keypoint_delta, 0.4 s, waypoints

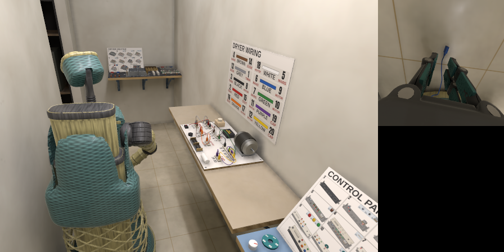R -630 1503 1451, 1 100 -7, 99 0 12, 26. Base. Camera 1589, 2 45 90, 100 -3 0

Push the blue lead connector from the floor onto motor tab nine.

R506538487498501503498501502
